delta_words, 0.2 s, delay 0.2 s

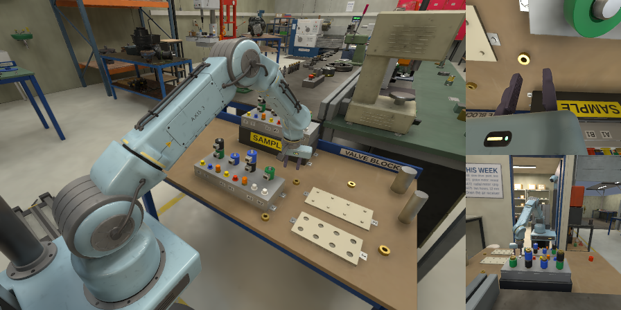R 212 482 666, 0 100 0, -94 0 35, 36. Base. Camera 572, 0 55 84, 100 0 0

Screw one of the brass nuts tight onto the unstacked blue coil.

R right 30 down 51 near 3 ccw 3 B500500500
